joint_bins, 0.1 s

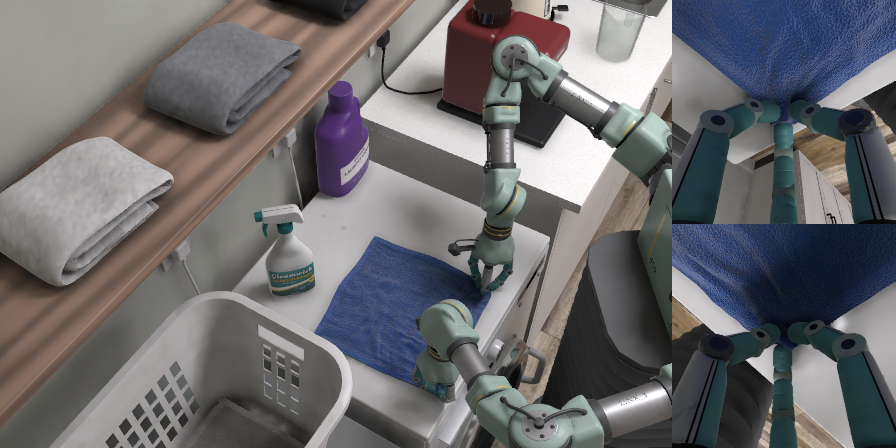R joints -66 141 35 132 -120 43 12, 375 -180 868, 7 21 -98, -33 -92 -22, 10, tips 0 -13 147, 12 6 147, -12 5 147. L joints 84 21 -97 92 -125 97 -88, 507 68 866, 0 0 -100, -64 -77 0, 9, tips 0 14 145, 11 -6 145, -10 -6 144. Torso joints 364. Camera 677 857 2325, 1 -65 -76, -100 2 -4

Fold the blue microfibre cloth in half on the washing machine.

128 128 128 128 128 128 128 0 128 133 126 122 125 125 134 125 125 128 128 128 128 128 128 128 0 128 128 128 128 128 128 127 127 128 128
